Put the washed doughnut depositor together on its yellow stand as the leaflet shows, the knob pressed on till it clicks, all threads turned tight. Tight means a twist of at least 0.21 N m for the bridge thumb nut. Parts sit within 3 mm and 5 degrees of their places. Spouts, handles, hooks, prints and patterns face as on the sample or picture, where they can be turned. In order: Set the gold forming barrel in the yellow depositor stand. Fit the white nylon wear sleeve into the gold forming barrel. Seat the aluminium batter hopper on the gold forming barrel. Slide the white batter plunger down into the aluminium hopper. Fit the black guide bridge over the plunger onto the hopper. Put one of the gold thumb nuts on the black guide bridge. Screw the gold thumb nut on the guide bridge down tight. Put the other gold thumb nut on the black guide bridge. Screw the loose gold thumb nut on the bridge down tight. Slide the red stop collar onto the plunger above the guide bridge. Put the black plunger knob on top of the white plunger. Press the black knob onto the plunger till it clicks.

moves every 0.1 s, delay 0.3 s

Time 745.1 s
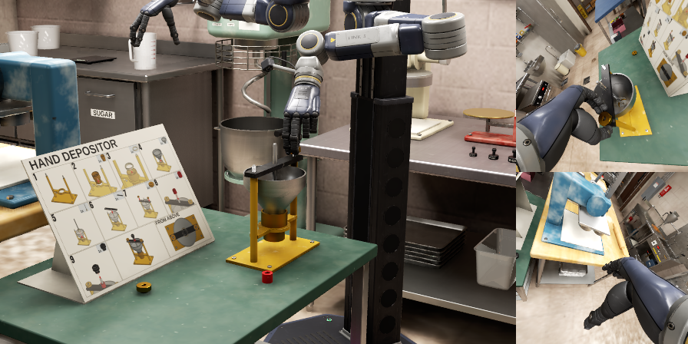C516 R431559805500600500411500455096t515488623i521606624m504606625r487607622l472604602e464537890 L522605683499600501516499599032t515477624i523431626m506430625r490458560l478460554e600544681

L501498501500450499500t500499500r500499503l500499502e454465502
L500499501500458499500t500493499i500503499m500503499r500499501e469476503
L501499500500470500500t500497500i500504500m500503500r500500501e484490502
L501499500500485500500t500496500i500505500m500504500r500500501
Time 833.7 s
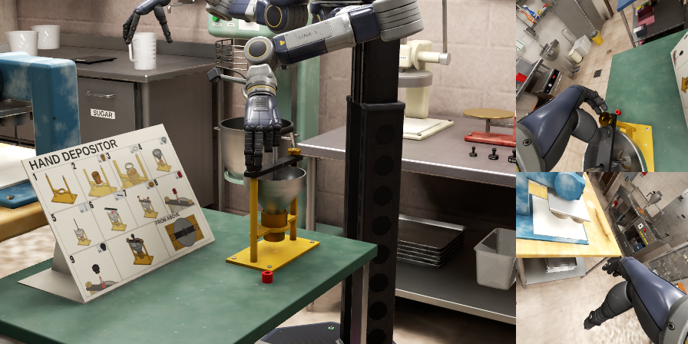C516 R423559818500600500403500475096t515488623i521606624m504606625r487607622l472604602e474537894 L499606648499600500482500598032t516477624i524431625m506431625r490459558l478460553e570533664

L501500502500461499500t500494499i499501500m500501500e462482499
L501499501500471499500t499498500i500501500m500502500l501501504e471480502
L501498501500485500500t500501500i500504500m500505500
L501498500500497500500
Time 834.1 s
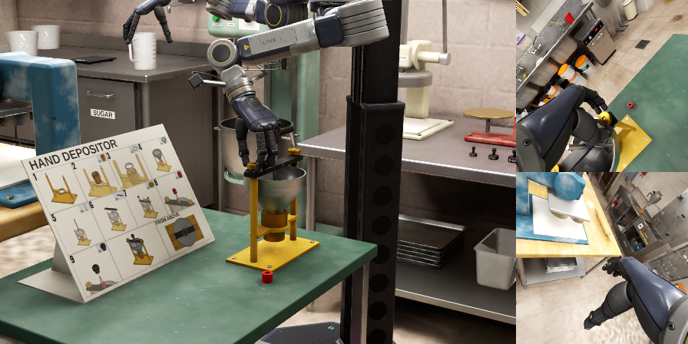C516 R424559818500600500403500475096t515488623i521606624m504606625r487607622l472604602e474537894 L500606648500600500429500571030t515476624i524431625m506431625r490460563l478460557e556534661

L502500500500506500500i500504500
L501500500500515500500t501492499i500502499m500502499r500499499l500500499
L501500500500531501500t501485497i499504499m500504498r500500497l500500497e516488503
L501499501500546500500m500504498l501500497
